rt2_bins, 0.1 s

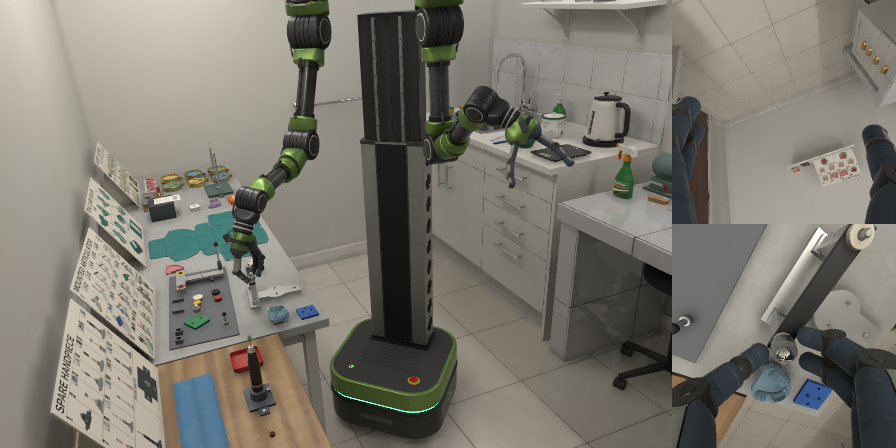R 602 -227 917, -11 2 -99, -98 18 11, 23, tips 0 -21 146, 12 19 147, -12 19 147. L 389 562 1230, 41 46 -79, -38 87 31, 126, tips 0 75 145, 12 -74 147, -12 -74 147. Base. Camera 1800 676 1705, -82 -41 -40, -42 91 -8

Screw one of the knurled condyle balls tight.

0 129 128 128 128 128 125 220 128 131 128 128 124 128 128 125 128 128 128 128 128 128 128 0 128 128 128 128 128 128 128 128 128 128 128 128
